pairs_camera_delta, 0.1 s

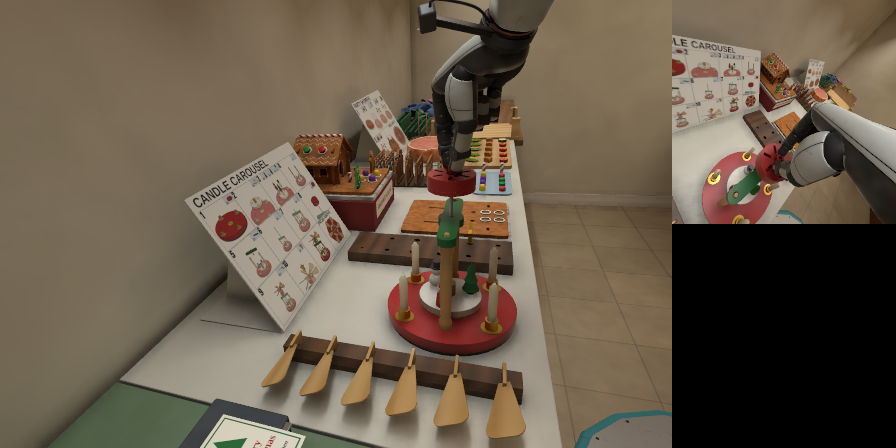R 186 -100 633, 6 90 44, -11 -43 90, 0, tips 22 54 177, 22 85 178, 9 64 89, -14 61 80, -31 59 72. Base. Camera 485, -10 -91 -41

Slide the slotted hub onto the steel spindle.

position x=+0 y=+2 z=+0 thumb thumb_x=+2 thumb_y=+12 thumb_z=-4 index index_x=+1 index_y=-12 index_z=-4 middle middle_x=+0 middle_y=+0 middle_z=+0 ring ring_x=+0 ring_y=+0 ring_z=+0 little little_x=+1 little_y=+0 little_z=+0
